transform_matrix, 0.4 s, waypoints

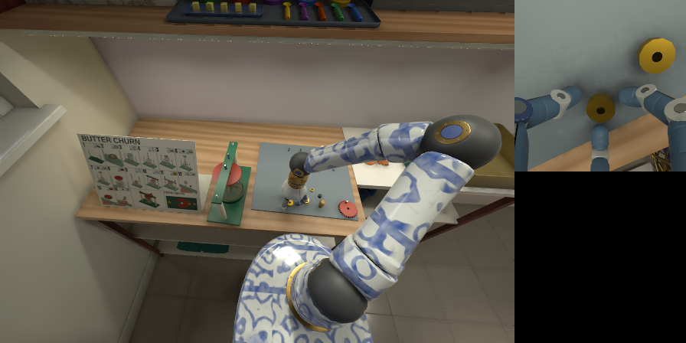R 378 49 26, 0 0 -100, -91 -42 0, 42, tips 0 -29 147, 25 15 147, -25 14 147. Base. Camera 13 156 737, 58 4 -81, 7 -100 0
matrix: 0.419 -0.908 0.003 0.378 -0.908 -0.419 0.004 0.049 -0.003 -0.005 -1.000 0.026; gripper: 0.042; thumb: 0.000 -0.029 0.147; index: 0.025 0.015 0.147; middle: -0.025 0.014 0.147
base: 0.000 0.000 0.000

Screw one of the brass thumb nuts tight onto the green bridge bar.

matrix: 0.418 -0.909 -0.004 0.378 -0.909 -0.418 -0.005 0.049 0.003 0.006 -1.000 0.024; gripper: 0.032; thumb: 0.000 -0.023 0.147; index: 0.021 0.012 0.147; middle: -0.021 0.012 0.147
